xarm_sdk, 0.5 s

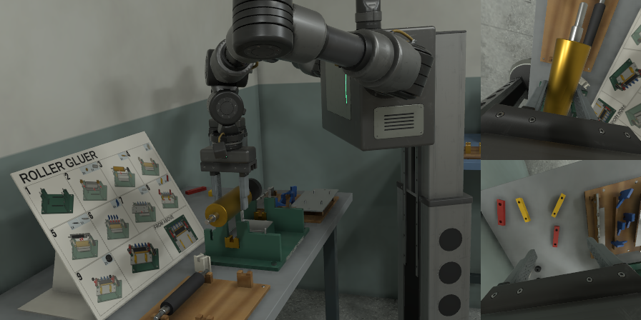R 389 -400 162, 1 -1 -100, -88 47 -1, 98. L 441 232 187, 1 1 -100, 88 -48 0, 49. Base. Camera 526 1366 527, -9 -97 -21, -99 11 -7
right.set_servo_cartesian([389.2, -400.0, 162.2, -179.6, -0.2, -118.0])
right.set_gripper_position(755)
left.set_servo_cartesian([440.9, 232.0, 186.9, 179.8, -0.4, 61.6])
left.set_gripper_position(378)
base.move(0.0, 0.0, 0.0)

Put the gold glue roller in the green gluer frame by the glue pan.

right.set_servo_cartesian([388.8, -400.3, 162.0, -179.5, -0.1, -118.0])
left.set_servo_cartesian([406.2, 97.2, 199.3, 179.8, -0.2, 61.4])
left.set_gripper_position(295)
base.move(0.1, 0.0, 0.0)
